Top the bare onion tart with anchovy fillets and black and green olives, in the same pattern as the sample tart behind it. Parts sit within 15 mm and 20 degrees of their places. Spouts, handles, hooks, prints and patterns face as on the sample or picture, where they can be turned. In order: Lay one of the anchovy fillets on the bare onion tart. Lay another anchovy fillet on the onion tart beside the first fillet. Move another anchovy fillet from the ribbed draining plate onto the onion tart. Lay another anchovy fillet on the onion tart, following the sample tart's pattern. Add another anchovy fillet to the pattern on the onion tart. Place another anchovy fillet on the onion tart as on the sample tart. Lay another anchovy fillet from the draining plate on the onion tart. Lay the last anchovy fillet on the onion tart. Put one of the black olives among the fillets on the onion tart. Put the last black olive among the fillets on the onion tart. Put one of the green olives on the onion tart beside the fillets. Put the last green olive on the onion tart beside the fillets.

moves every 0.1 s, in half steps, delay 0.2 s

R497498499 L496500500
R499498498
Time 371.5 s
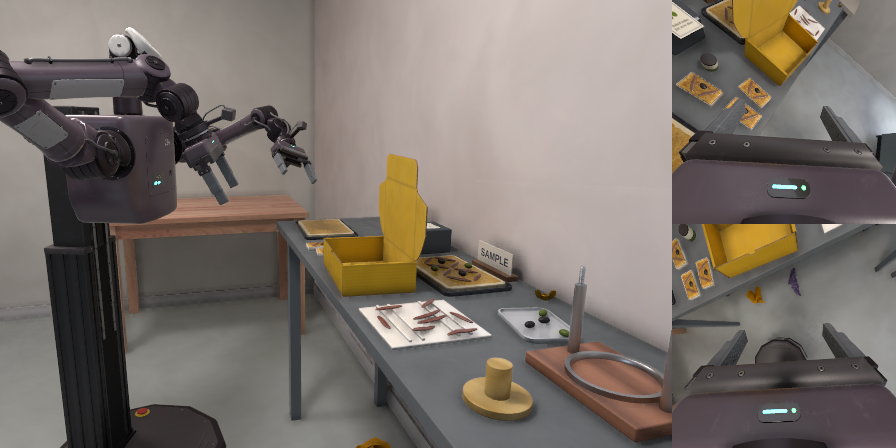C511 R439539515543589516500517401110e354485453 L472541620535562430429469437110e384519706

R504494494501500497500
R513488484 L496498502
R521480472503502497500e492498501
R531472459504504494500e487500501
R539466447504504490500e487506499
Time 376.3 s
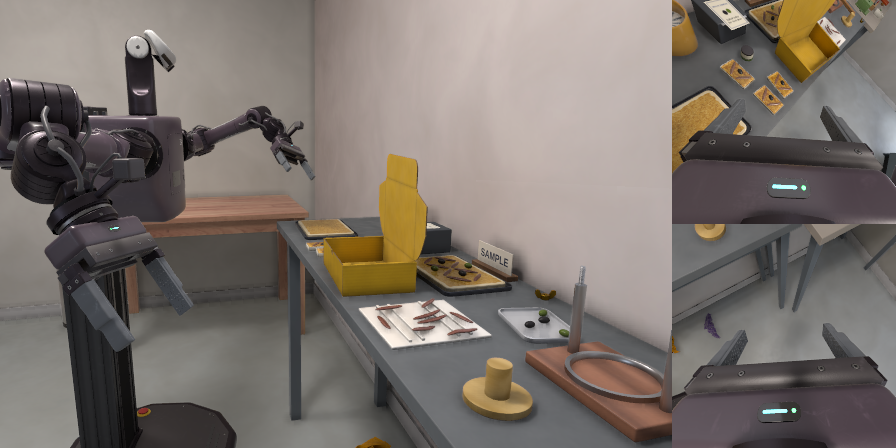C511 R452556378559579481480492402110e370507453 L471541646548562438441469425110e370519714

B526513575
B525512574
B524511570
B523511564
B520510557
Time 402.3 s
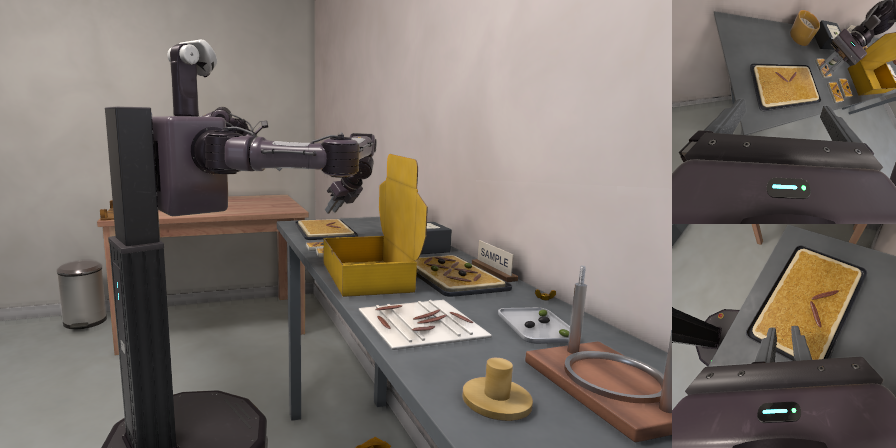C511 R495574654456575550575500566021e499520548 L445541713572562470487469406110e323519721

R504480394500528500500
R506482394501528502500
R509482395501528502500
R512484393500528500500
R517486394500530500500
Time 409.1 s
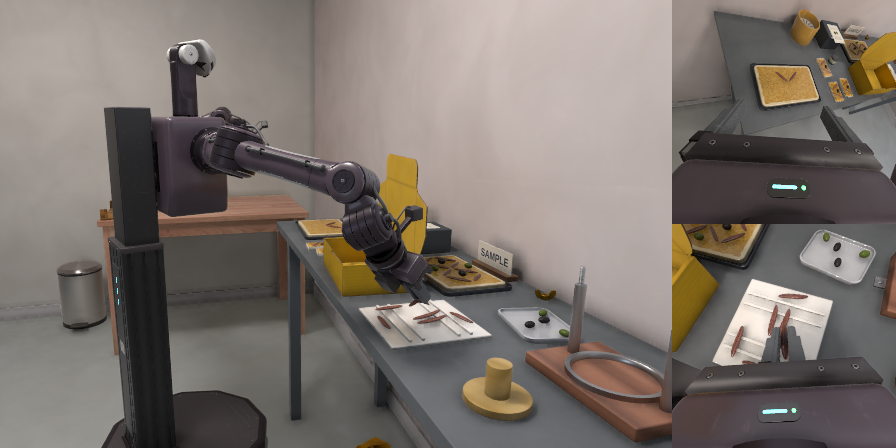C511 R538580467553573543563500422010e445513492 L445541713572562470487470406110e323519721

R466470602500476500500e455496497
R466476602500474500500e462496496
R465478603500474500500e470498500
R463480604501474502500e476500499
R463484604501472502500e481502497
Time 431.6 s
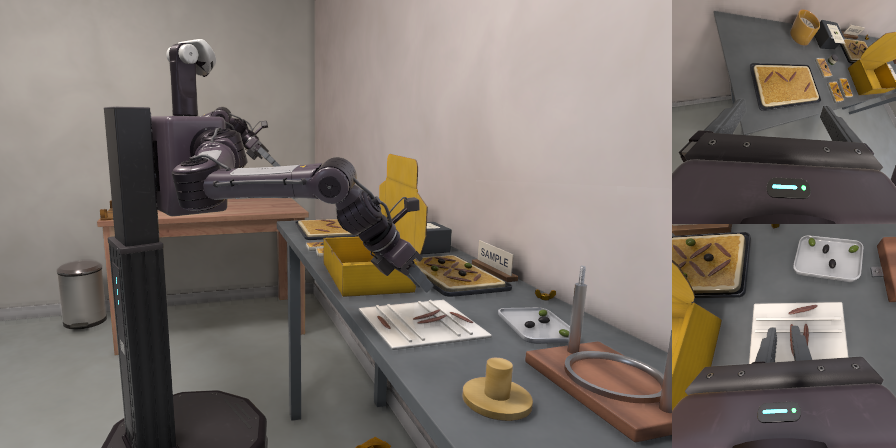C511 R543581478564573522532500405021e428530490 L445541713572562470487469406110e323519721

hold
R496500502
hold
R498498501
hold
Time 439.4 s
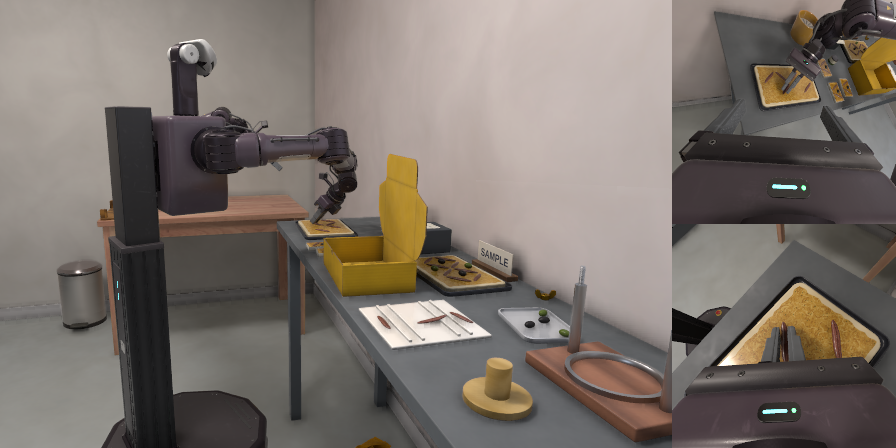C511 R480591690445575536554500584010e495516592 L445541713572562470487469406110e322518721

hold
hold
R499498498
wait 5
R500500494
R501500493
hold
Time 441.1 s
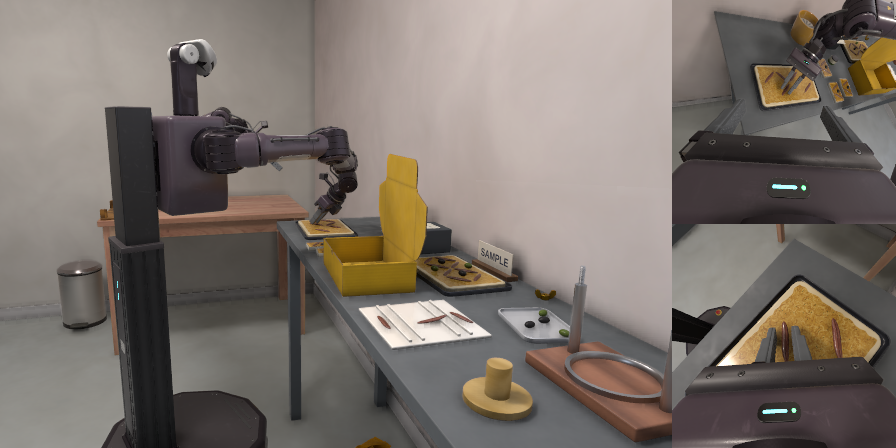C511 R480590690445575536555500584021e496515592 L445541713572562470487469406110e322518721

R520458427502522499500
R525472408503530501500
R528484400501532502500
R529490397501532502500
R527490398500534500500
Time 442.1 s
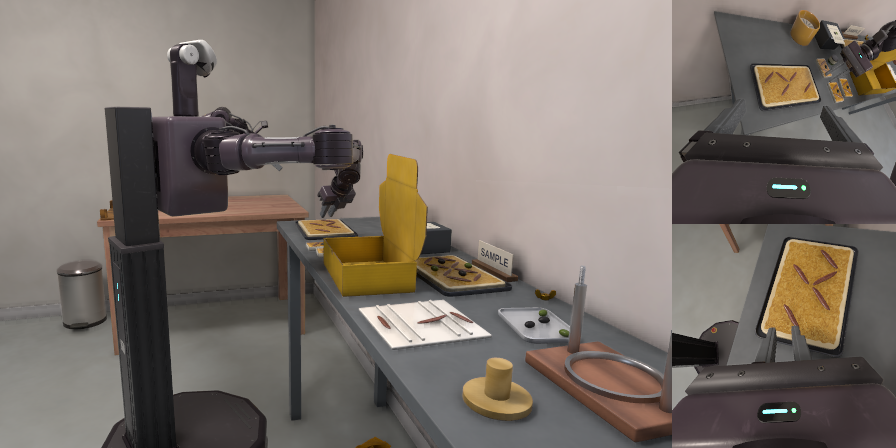C511 R493576647469574559588500547021e494515532 L445541713572562470487469406110e323519721

R529484397500534500500
R529484397500534500500
R529482397500532500500
R529482397500532500500
R529484397500532500500e414522453
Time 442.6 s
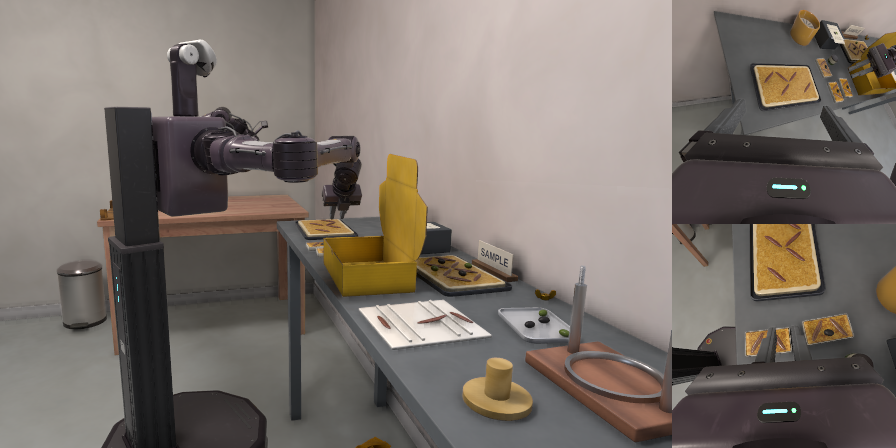C511 R501572618489574566599500516021e472519505 L445541713572562470487469406110e323520721

R529484397500532500500e416526463
R529484397500532500500e419526473
R528486395500532500500
R529486397500532500500
R529488397500532500500e440512490
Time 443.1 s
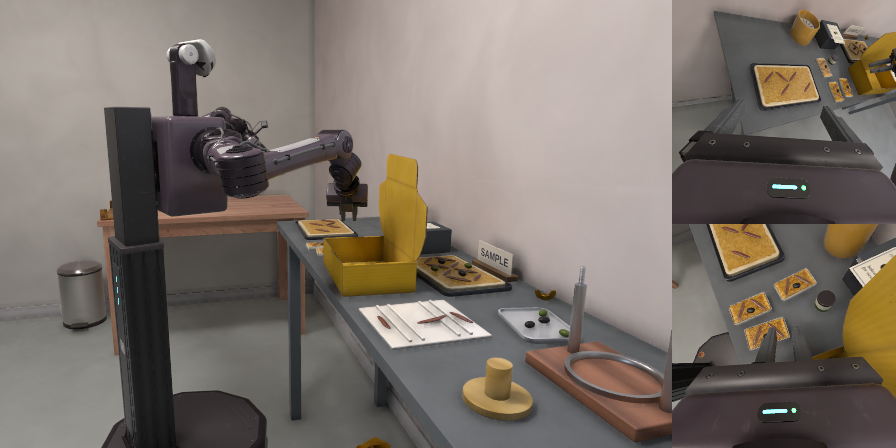C511 R510568589511574567599500485021e447525493 L445541713572562470487469406110e323520721

R528490395500532500500e446512494
R528492395500532500500e451506496
R528494395500532500500e456504499
R528496395500532500500e463504500
R528498395500532500500e472504501
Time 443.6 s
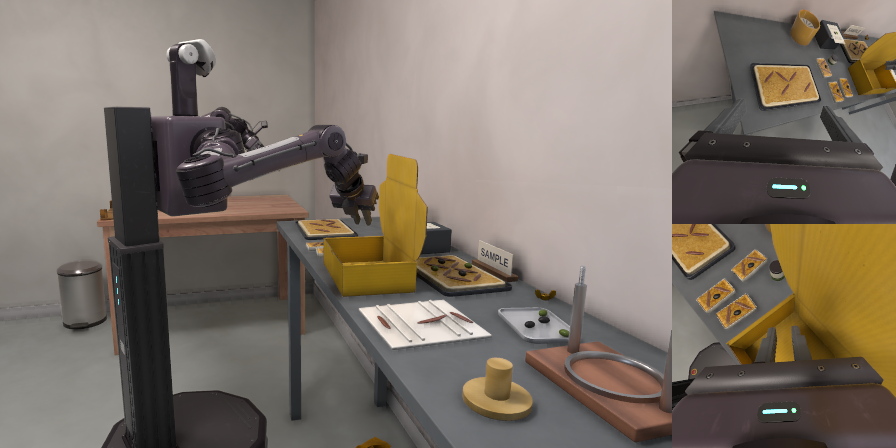C511 R518565560531573561589500455021e429528490 L445541713572562470487469406110e323519721

R528500395500532500500
R530504395499532498500
R528508395499532498500e485496500
R528510395500532500500e492502501
R528514395500532500500e498502501
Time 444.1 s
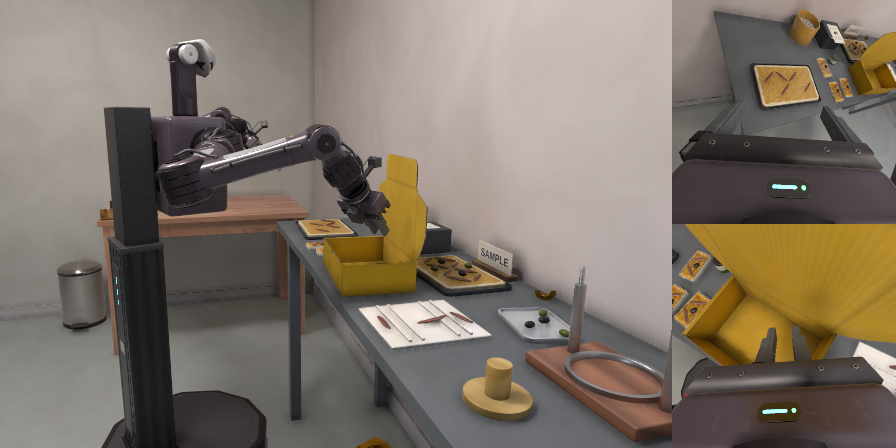C511 R527565531548573549571500430021e421529490 L445541713572562470487469406110e323520721

R527518398499532498500e500502500
R527522398499532498500e503504501
R527526398500530500500e508502499 Le501500502
R528530400500530500500e515502500
R526534401499530498500e517504499 Le503506501
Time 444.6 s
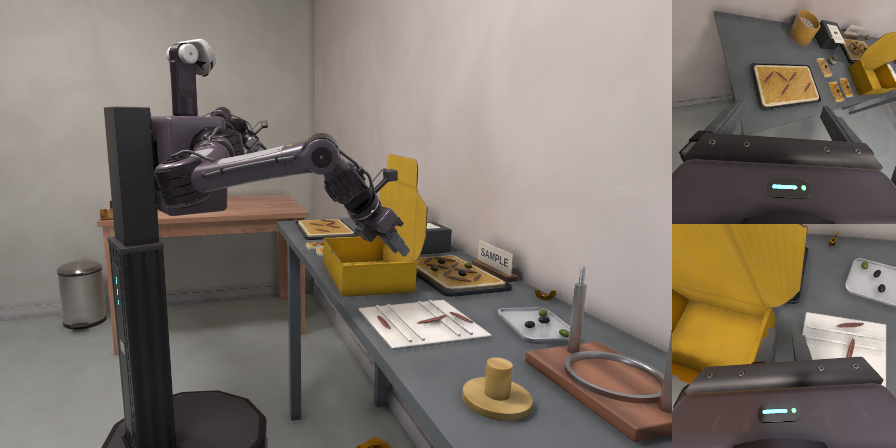C511 R535570502560573532547500412021e420529490 L445541713572562470487469406110e322519721

R524534406499530498500e519502499
R519534421499526498500e519504499
R515528442499518498500e518508501
R507524465498510501500
R505518485498506501500
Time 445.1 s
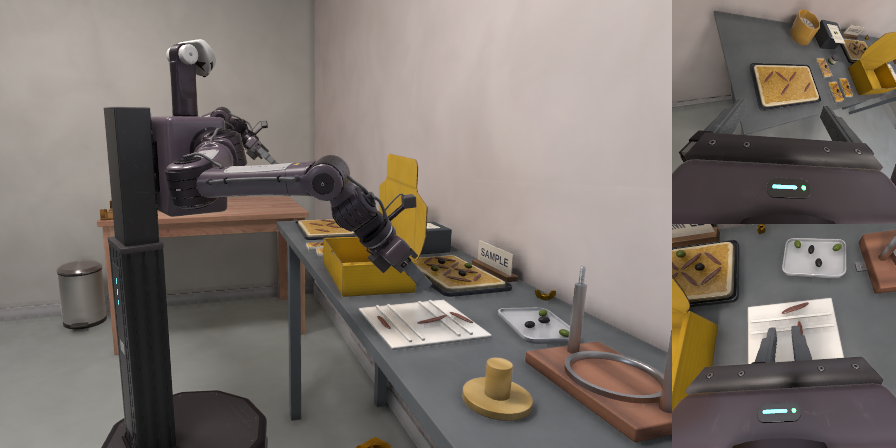C511 R542579475567572515521501402021e425530490 L445541713572562470487469406110e323520721

R500510496
R497502499
hold
hold
hold
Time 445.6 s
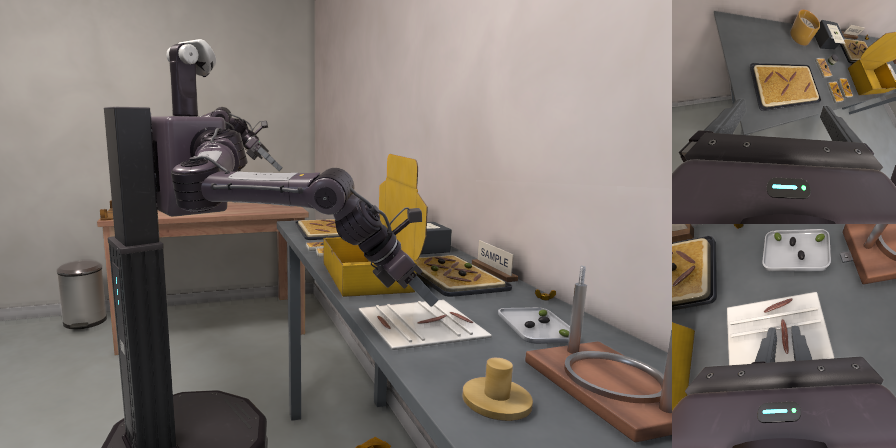C511 R544584470568573511516500401021e427531490 L445541713572562470487469406110e323519721

R496498502
R495498504
hold
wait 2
R508512503502494499500
R515528505502490499500
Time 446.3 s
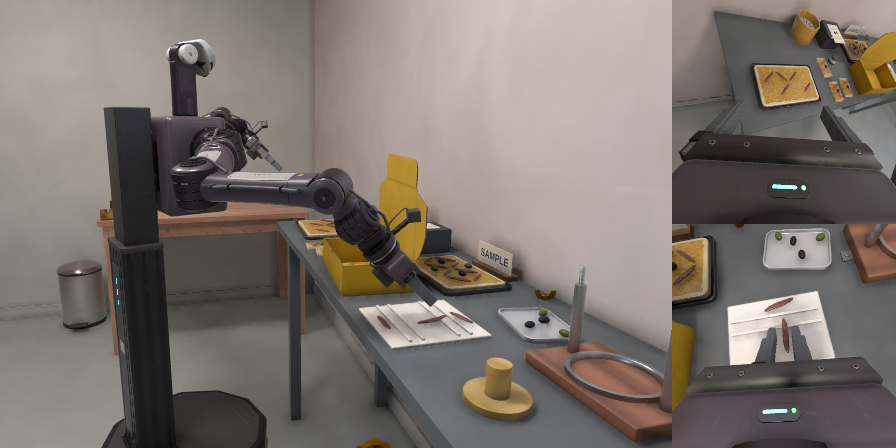C511 R544584471568573511516500401021e427531490 L445541713572562470487469406110e323519721

R514534503499492498500
R508532503499494498500
R501520502
R498510501500500500500
hold
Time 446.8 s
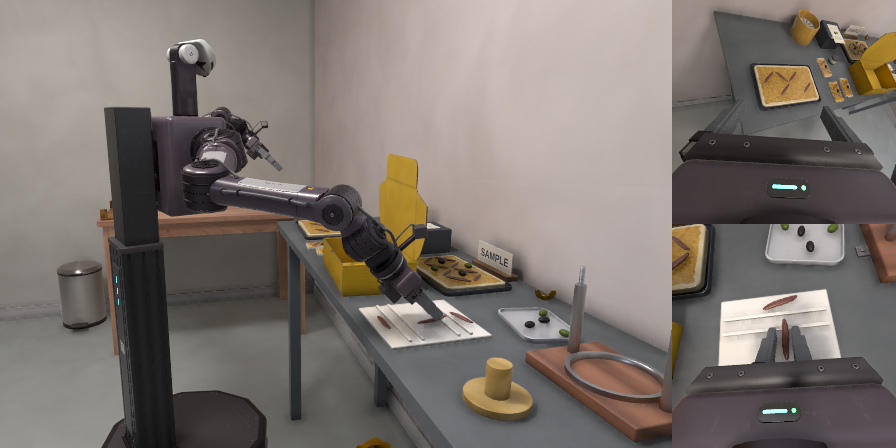C511 R547592471567572516522500403021e431531490 L445541713572562470487469406110e323519721

hold
R498498501500500500488
hold
hold
hold
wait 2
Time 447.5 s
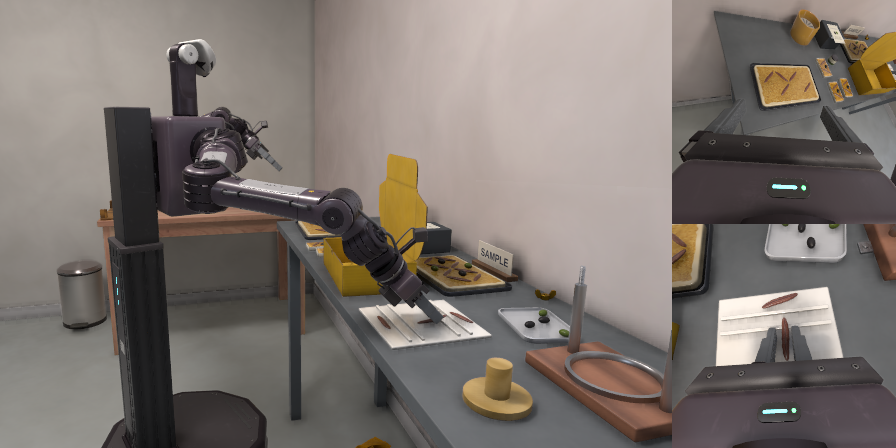C511 R547593471567572516522500402020e432532490 L445541713572562470487469406110e323519721

hold
hold
R496482502
R497466503e496496500
R493450514500494500500e495490498
R487436531500486500500e490484497
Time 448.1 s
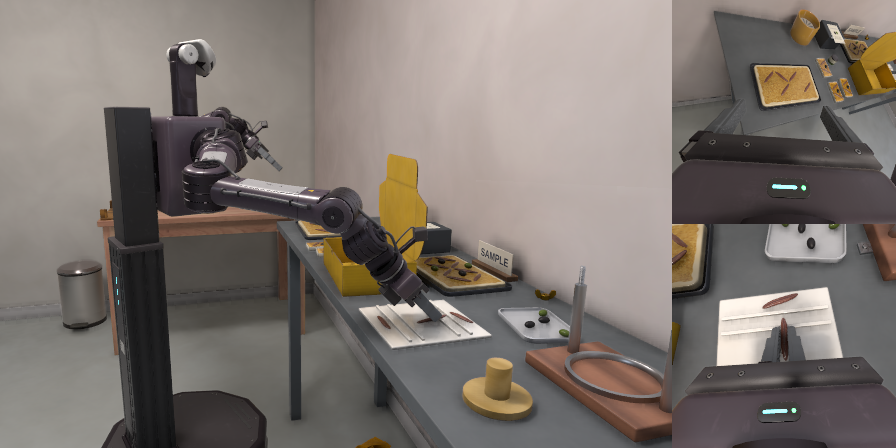C511 R547592471567572516522500402010e431531490 L445541713572562470487469406110e323519721

R479436559500476500500e484484498
R473444581499468498500e483486496
R470454590500462500500e486486497 Le501498502
R470464595502460499500e493488499
R467472598502462499500e491494499
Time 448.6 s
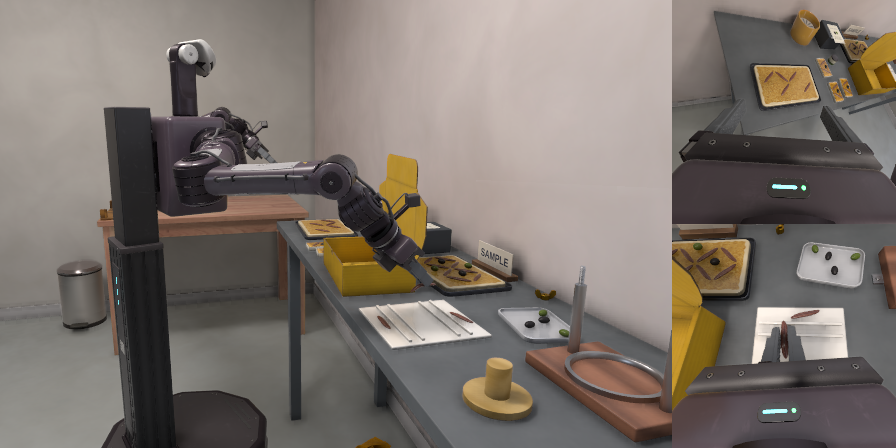C511 R543577483564572526538500408010e428528490 L445541713572562470487469406110e322519721

R466472601500462500500e496492500 Le503506501
R465474603500462500500e500496500
R465478605502462499500
R465480605502464499500
R464484606501466502500
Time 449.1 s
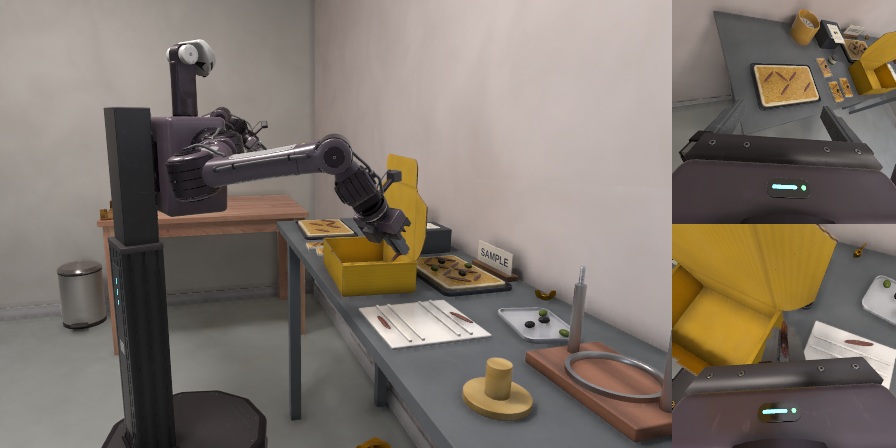C511 R534569511550572547569500427010e425526489 L445541713572562470487469406110e323519721

R464486608500466500500e518506501
R466488607502468499500
R465490605502472499500
R465494605500474500500
R464496606500474500500e532508504
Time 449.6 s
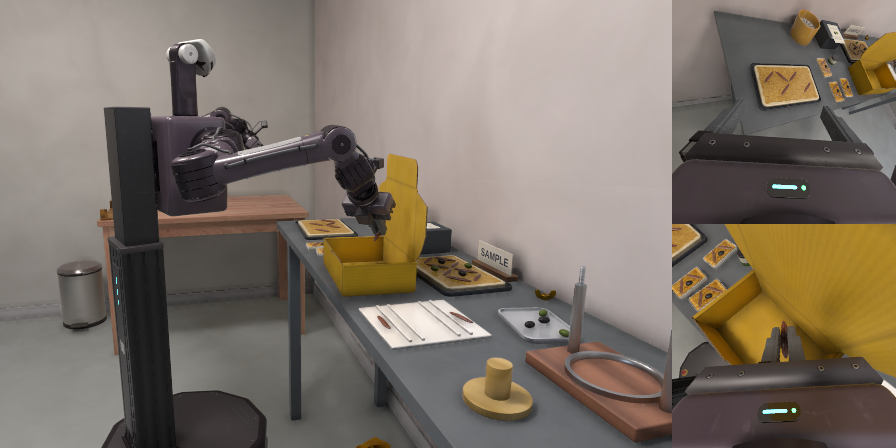C511 R525565541532572561589500454010e429526490 L445541713572562470487469406110e322519721

R465498605502476499500e536510504 Le503508503
R467502604502480499500e536502504
R467504604501482502500e544498508
R465502605500484500500e549498510
R467506604500486500500
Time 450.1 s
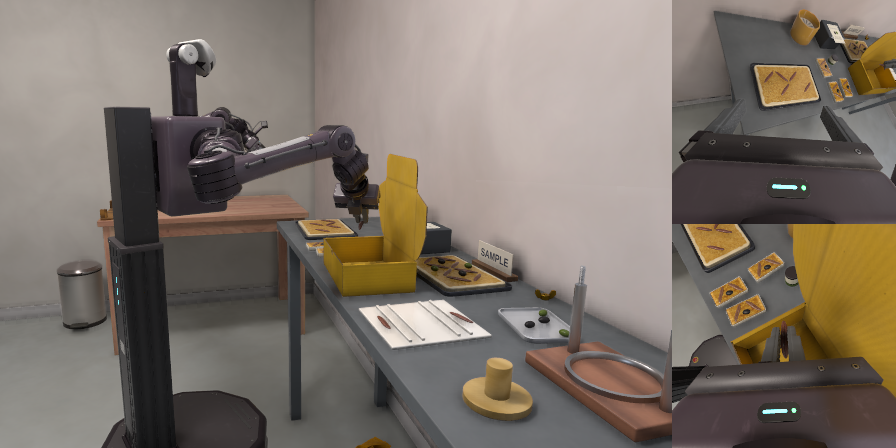C511 R516565570518572567597500475010e437527490 L445541713572562470487469406110e323519721

R467508604500488500500
R467508604500490500500
R469510604502494499500
R469510604502496499500
R468512602
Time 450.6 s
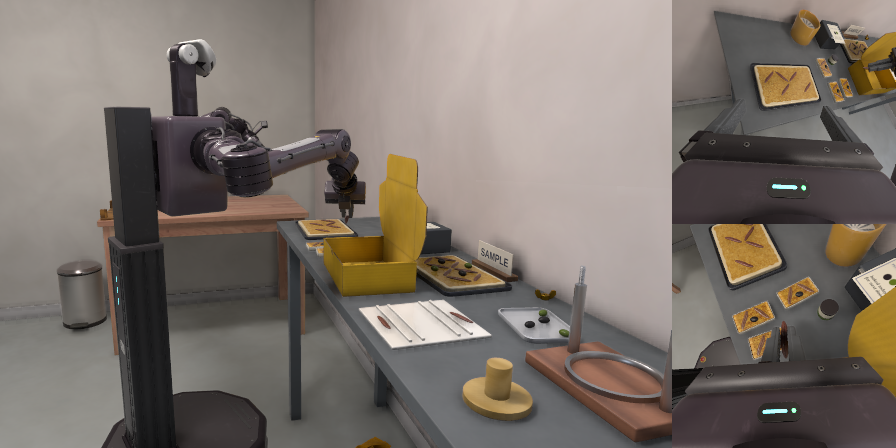C511 R507567600508572568599500488010e454523495 L445541713572562470487469406110e323519721

R471512603
R472512605500502500500
R472512605500504500500
R471512603500508500500e581480592
R473512602499510498500e576474607
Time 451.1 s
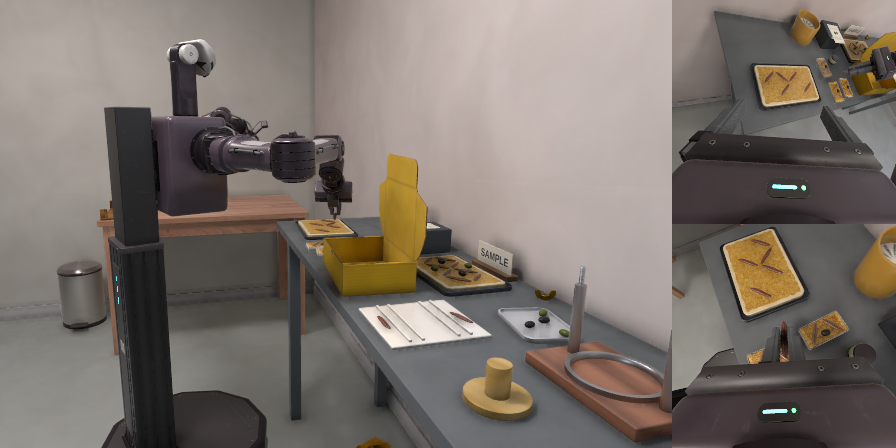C511 R499571630507572569599500489010e477518509 L445541713572562470487469406110e323519721

R475512601501512497500e568482617
R475514601500516500500e557486628
R475512603500518500500
R475510603500520500500
R475510601500522500500
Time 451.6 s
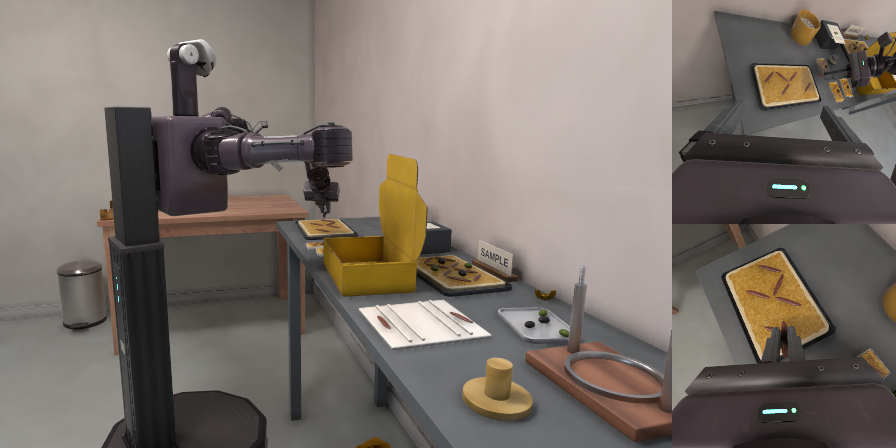C511 R491575659514573567598500479010e496513539 L445541713572562470487469406110e323519721

R477512601499526498500
R477514601499528498500
R475518597500526500500
R478528578500522500500e465514614
R486538555500518500500e469518582 Le500502500
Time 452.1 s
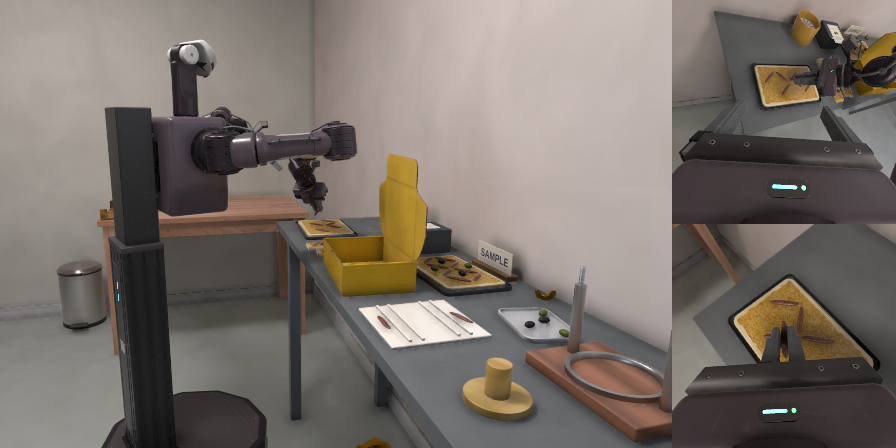C511 R485579688529573561591500458010e499513580 L445541713572562470487469406110e323519721

R494540528502510499500
R497536508502504499500
R500526500
R501516497500500500511
hold
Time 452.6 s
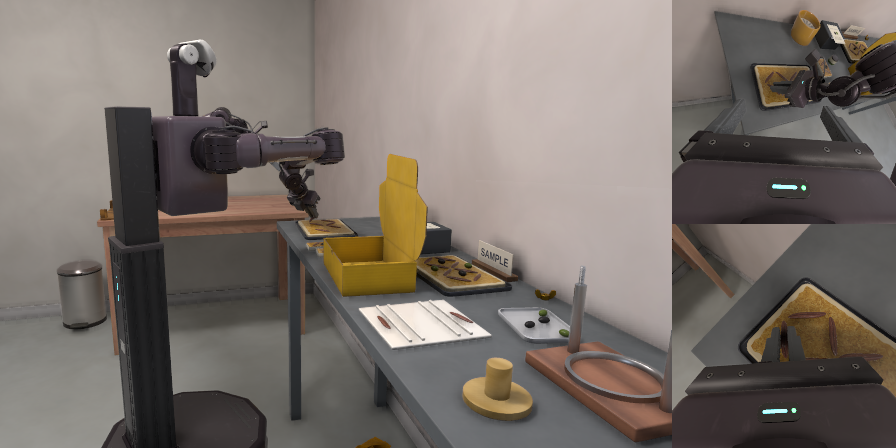C511 R481589702537573557584500446010e492517599 L445541713572562470487469406110e323519721

hold
hold
hold
hold
hold
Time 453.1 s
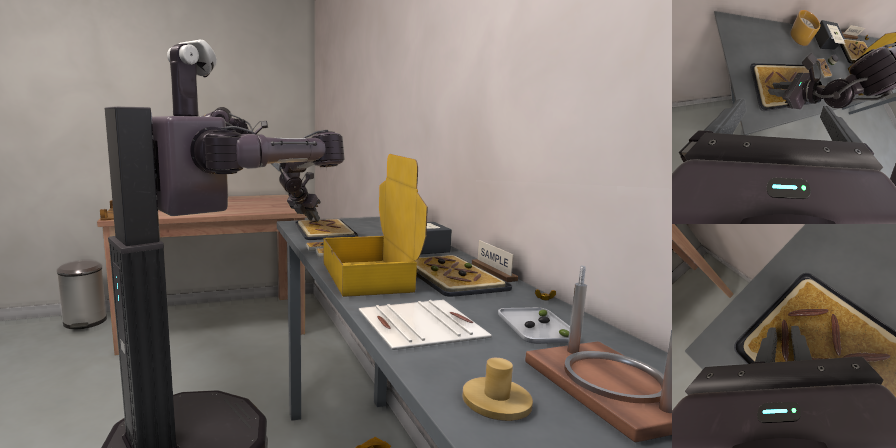C511 R481591702537573557584500446021e492519599 L445541713572562470487469406110e323519721

hold
R500500496
hold
R500498496
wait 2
R500484496
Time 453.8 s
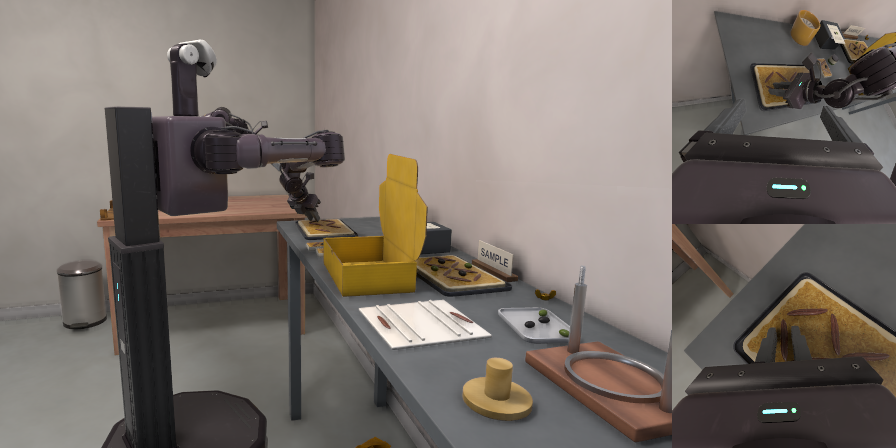C511 R481591702537573557584500446021e492519599 L445541713572562470487469406110e323519721

R501468493
R509454479500498500500
R516448461500496500500
R532454435501494502500
R542470413501490502500
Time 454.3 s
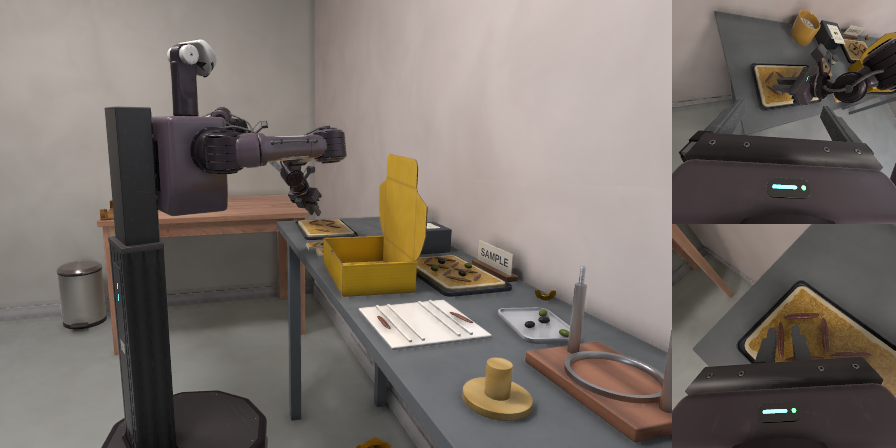C511 R483584699536573558585500447021e494516597 L445541714572562470487469406110e323519721

R547480405501490502500
R546488401501492502500e515494379
R546490401500492500500e504494379
R544490402498494501500
R541490399499498503500
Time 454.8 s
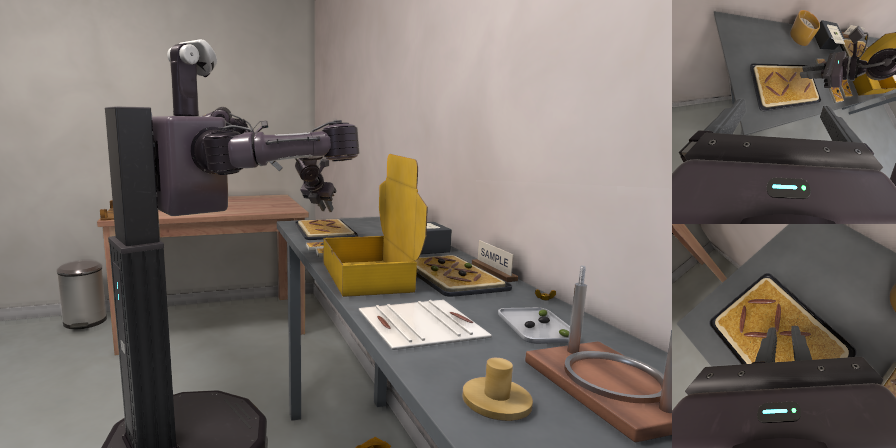C511 R495577675531573561589501454021e501512567 L445541713572562470487469406110e323519721

R540488397
R540488397501502502500
R537488396501504502500
R535488395501508502500
R533486396499510503500
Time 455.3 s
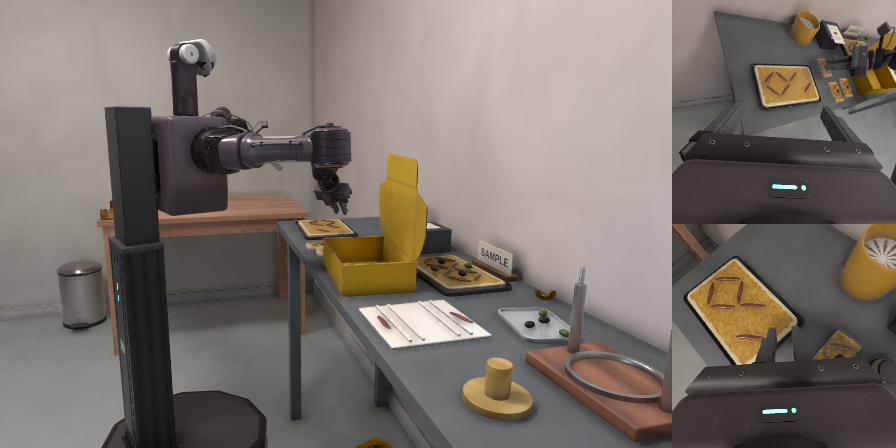C511 R506574647529574561589503455021e494514533 L445541713572562470487469406110e322518721

R530486395498512501500
R529488393500516500500
R528488393501518502500
R525486392501520502500e418522443
R522486391501522502500e419528451 Le503506503
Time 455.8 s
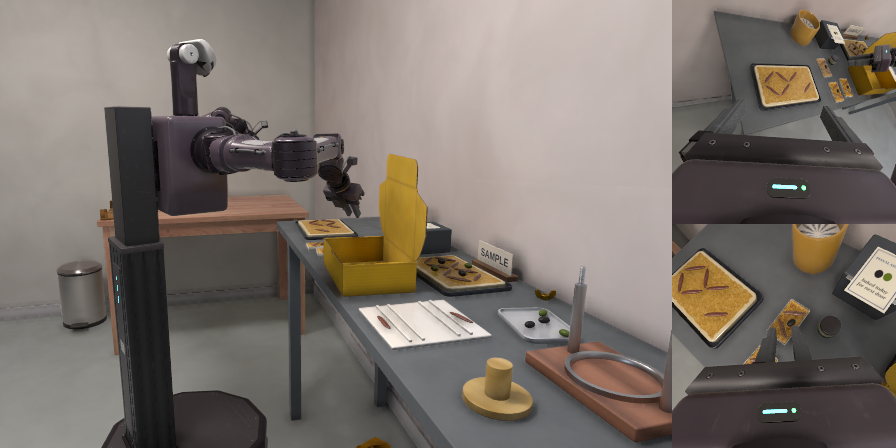C511 R515571618535574557583504444021e475518507 L445541713572562470487469406110e322519721

R520488392499526503500e420528459
R519488393501528502500 Le501500502
R516490392501530502500
R515490390501534502500
R513492391500536500500
